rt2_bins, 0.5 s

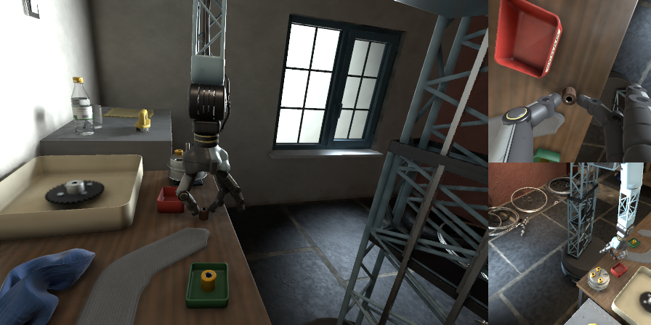R 380 -363 40, -1 0 -100, -100 3 1, 26, tips 0 -27 176, 30 107 171, 0 22 178, -30 95 176. Base. Camera 590 202 400, -46 -82 -35, -88 46 8

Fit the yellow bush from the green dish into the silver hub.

0 128 128 133 128 128 128 191 128 125 128 128 135 123 128 133 128 128 149 116 128 128 128
